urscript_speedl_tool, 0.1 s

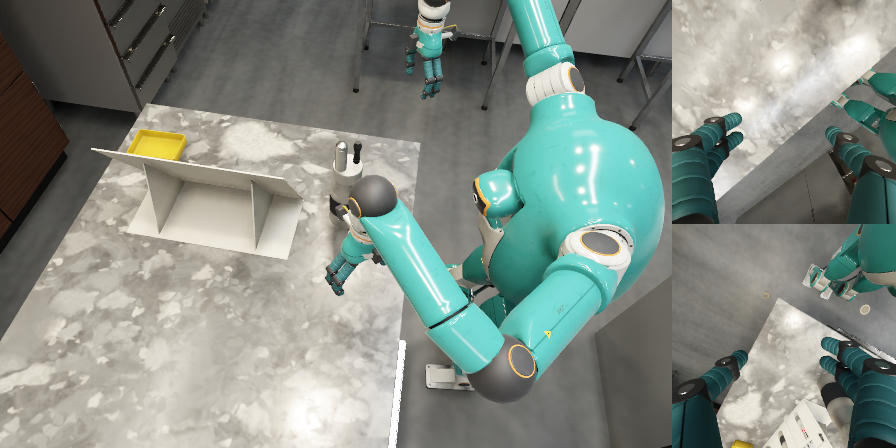R 225 742 947, 0 100 -1, 38 -1 -92, 80, tips 0 -49 145, 12 48 147, -12 48 147. L 66 781 424, -1 100 1, 85 0 52, 92, tips 0 55 145, 12 -54 147, -12 -54 147. Base. Camera 1912, 2 82 57, 100 -2 0

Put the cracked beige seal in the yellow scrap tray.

speedl(in_tool([0.000, 0.000, 0.000, 0.00, 0.00, 0.00]), a=5) # right
rq_move(93) # right
set_thumb([0.000, 0.000, 0.000]) # right
set_index([0.000, 0.000, 0.000]) # right
set_middle([0.000, 0.000, 0.000]) # right
speedl(in_tool([0.000, 0.000, 0.000, 0.00, 0.00, 0.00]), a=5) # left
rq_move(69) # left
set_thumb([0.000, 0.000, 0.000]) # left
set_index([0.000, 0.000, 0.000]) # left
set_middle([0.000, 0.000, 0.000]) # left
set_base([-0.054, -0.078, 0.17])
